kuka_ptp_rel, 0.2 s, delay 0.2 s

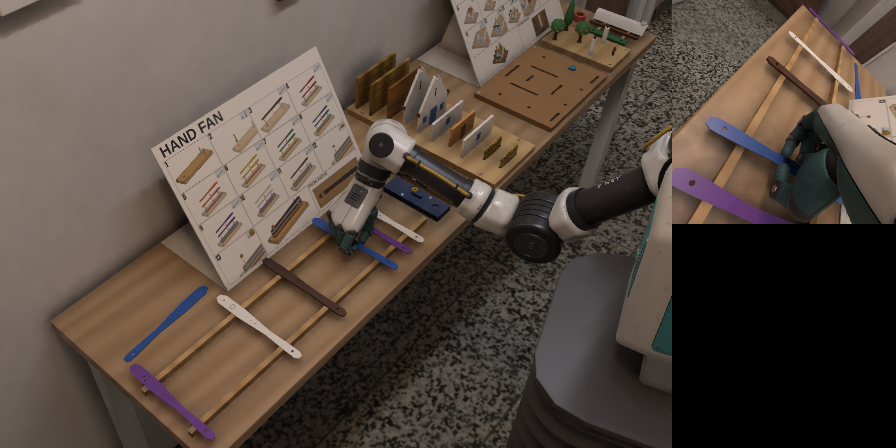R joints 35 5 79 40 -99 -67, 541 -167 796, -1 -1 -100, 26 97 -1, 2, tips 17 34 106, 18 57 108, 6 43 70, -10 40 63, -21 39 57. Torso joints 324. Base. Camera 171 742 1866, 29 -64 -72, -91 -41 0

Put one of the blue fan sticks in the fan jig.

PTP_REL {A1 -1.12, A2 4.96, A3 2.99, A4 4.88, A5 -1.17, A6 0.61}
GRIP(0.0)
SET_little({little_x -0.3, little_y 0.0, little_z -1.3})
